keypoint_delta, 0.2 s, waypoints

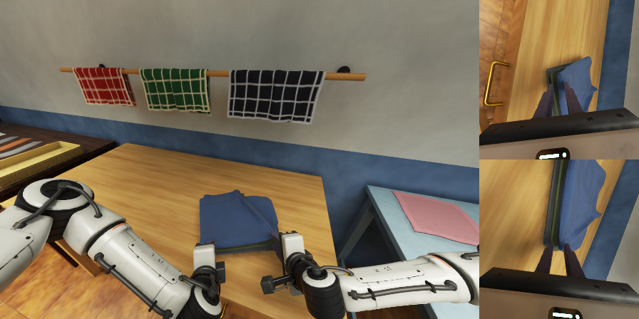R 120 519 311, -10 64 76, -9 -77 64, 26. L -93 520 281, -10 65 75, -9 -76 65, 26. Base. Head 0 32. Camera 1387, 0 53 85, 100 0 0

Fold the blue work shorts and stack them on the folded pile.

R506479497503514486501504501 L494480493501504500502512487 B500500500
